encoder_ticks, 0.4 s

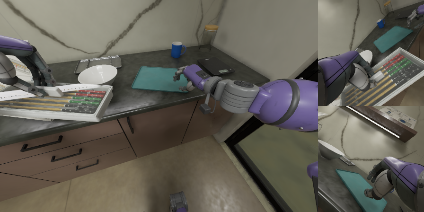R joints 72 79 -57 138 -1 -41 80, 515 -193 282, 62 18 -76, 73 22 65, 25, tips 15 26 124, 23 67 126, 7 66 125, -10 40 66. L joints 99 57 -29 128 81 -102 36, 439 197 395, 0 -1 -100, -92 39 0, 7, tips 16 -33 124, 21 -55 125, 4 -54 125, -12 -53 122. Torso joints 370. Base. Head -14 49. Camera 179 -18 555, 64 -16 -75, -25 -97 0
2872,2943,1401,3620,2040,1580,2958,25,15,26,124,23,67,126,7,66,125,-10,40,66,3175,2693,1713,3504,2972,889,2458,7,16,-33,124,21,-55,125,4,-54,125,-12,-53,122,370,0,0,2048,1885,2602

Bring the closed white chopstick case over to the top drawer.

2874,2940,1401,3623,2043,1574,2954,25,15,26,124,23,67,126,7,66,125,-10,40,67,3172,2698,1717,3503,2976,891,2455,0,16,-49,119,20,-45,121,5,-48,122,-13,-51,120,370,-3,13,2049,1885,2603
